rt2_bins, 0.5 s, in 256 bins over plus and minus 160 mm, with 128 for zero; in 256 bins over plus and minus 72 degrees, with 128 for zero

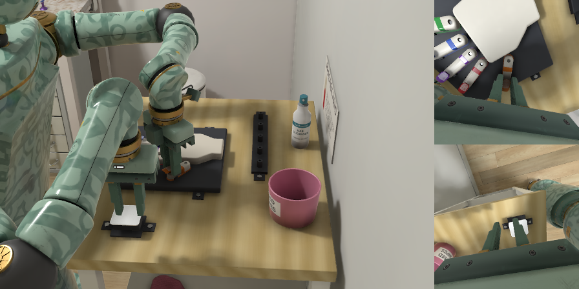R 423 -198 101, 1 1 -100, -100 0 -1, 27. L 466 -1 45, 1 0 -100, 71 -71 1, 17. Base. Camera 638 -902 725, -7 82 -57, 100 7 -2

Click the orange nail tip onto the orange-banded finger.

0 128 128 128 128 128 128 192 128 129 125 128 129 139 226 128 128 128
